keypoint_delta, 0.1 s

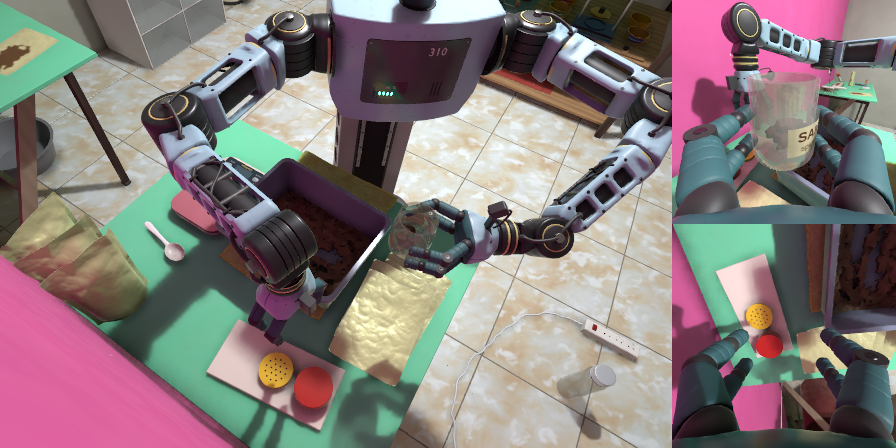R -44 630 236, 0 100 1, 64 -1 77, 74, tips 19 -44 131, 19 46 132, -19 46 131, -19 -45 132. L 151 540 333, -100 0 -2, -2 0 100, 56, tips 19 36 131, 19 -37 131, -19 -38 131, -19 37 131. Base. Camera 828, 4 84 55, 100 -5 0

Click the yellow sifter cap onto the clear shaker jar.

R477554462502499500496501493t500502500i500497500m500496500r500503500 L500500500500500485500500515t500471493i500546481m500548479r500454481 B500500500
